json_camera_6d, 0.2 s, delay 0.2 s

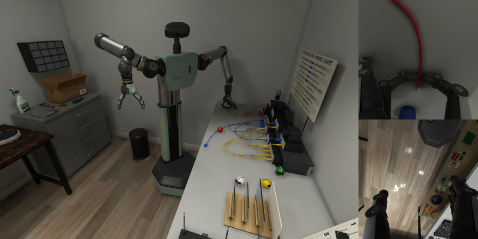R -299 -84 1070, 2 88 47, 99 -7 9, 126, tips 0 -75 145, 23 74 147, 0 74 147, -23 74 147. L 516 -120 1855, 7 88 47, -96 -7 27, 2, tips 0 13 126, 23 -97 134, 0 -6 129, -23 -97 133. Base. Camera 764, -2 -89 -46
{"right": {"position": [-0.299, -0.084, 1.070], "rotation": [-0.110, -0.463, 0.879, 0.994, -0.069, 0.088], "gripper": 0.126, "thumb": [0.000, -0.075, 0.145], "index": [0.023, 0.074, 0.147], "middle": [0.000, 0.074, 0.147], "ring": [-0.023, 0.074, 0.147]}, "left": {"position": [0.516, -0.120, 1.855], "rotation": [-0.271, 0.467, -0.842, -0.960, -0.067, 0.272], "gripper": 0.002, "thumb": [0.000, 0.013, 0.126], "index": [0.023, -0.097, 0.134], "middle": [0.000, -0.006, 0.129], "ring": [-0.023, -0.097, 0.133]}, "base": [0.000, 0.000, 0.000]}

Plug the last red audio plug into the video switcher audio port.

{"right": {"position": [-0.299, -0.084, 1.070], "rotation": [-0.110, -0.464, 0.879, 0.994, -0.069, 0.088], "gripper": 0.126, "thumb": [0.000, -0.075, 0.145], "index": [0.023, 0.074, 0.147], "middle": [0.000, 0.074, 0.147], "ring": [-0.023, 0.074, 0.147]}, "left": {"position": [0.516, -0.132, 1.847], "rotation": [-0.271, 0.468, -0.841, -0.960, -0.067, 0.272], "gripper": 0.000, "thumb": [0.000, -0.006, 0.113], "index": [0.023, -0.087, 0.140], "middle": [0.000, 0.024, 0.101], "ring": [-0.023, -0.087, 0.140]}, "base": [0.000, 0.000, 0.000]}
